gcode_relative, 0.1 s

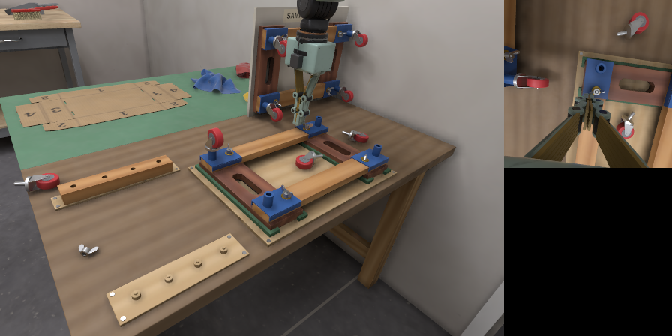R 987 -311 892, -1 0 -100, -100 0 1, 0. Base. Camera 358 417 1297, 64 -55 -54, -62 -78 7

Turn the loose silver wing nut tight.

G91 G1 X1.3 Y-10.0 Z-0.3 A0.0 B0.0 C0.0 S0.1
